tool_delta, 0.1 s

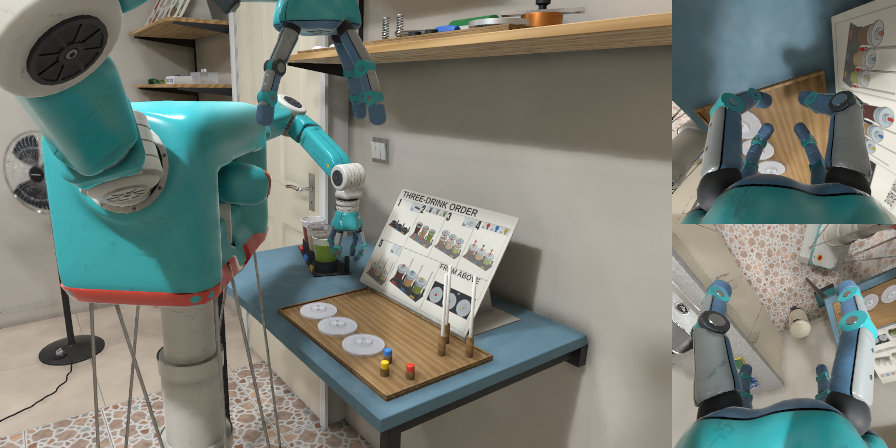R -19 22 531, 0 100 0, 62 0 78, 126, tips 0 -73 123, 72 0 123, 0 72 123, -72 0 123. L 30 432 1307, -1 100 1, 51 0 86, 43, tips 0 29 122, 26 0 121, 0 -26 121, -26 0 122. Base. Camera 549, 0 25 97, 100 0 0

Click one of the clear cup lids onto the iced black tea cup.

R500500500r500500500 L484451516500500500510t500503501i506500502m500493502r494500502 B500500500
